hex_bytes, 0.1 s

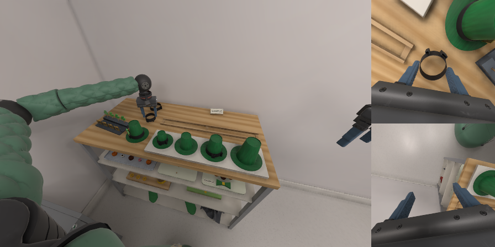R 560 306 279, 0 100 0, -98 0 -19, 89. L -228 462 641, -1 100 0, -99 -1 -11, 62. Base. Head 14 39. Camera 522, 0 64 77, 100 0 0

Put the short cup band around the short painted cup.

8008008008008008003068C7761762800800800719800800800800800
